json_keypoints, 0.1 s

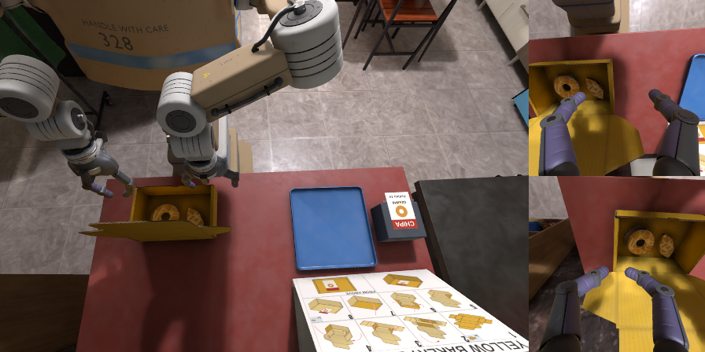R 392 -113 188, 26 0 -97, 0 100 0, 23, tips 0 -20 146, 0 19 146. L 375 126 182, 0 0 -100, 1 100 0, 95, tips 0 56 146, 0 -56 147. Base. Camera 603 218 800, -37 7 -93, 6 100 5
{"right": {"points": [360.6, -112.7, 303.8, 391.6, -134.5, 188.0, 391.7, -91.5, 187.9], "thumb": [0.0, -20.0, 145.9], "index": [0.0, 19.5, 146.3]}, "left": {"points": [374.6, 125.4, 302.4, 375.2, 183.4, 182.6, 374.1, 68.1, 182.3], "thumb": [0.0, 56.4, 146.4], "index": [0.0, -55.6, 146.9]}, "base": [0.0, 0.0, 0.000]}

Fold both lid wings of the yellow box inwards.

{"right": {"points": [360.6, -112.6, 303.8, 391.7, -134.5, 188.0, 391.8, -91.3, 187.9], "thumb": [0.0, -19.9, 145.7], "index": [0.0, 20.2, 146.1]}, "left": {"points": [374.6, 125.3, 302.4, 375.4, 197.8, 182.6, 374.0, 53.5, 182.2], "thumb": [0.0, 73.4, 146.4], "index": [0.0, -72.6, 146.9]}, "base": [0.2, 0.0, 0.001]}
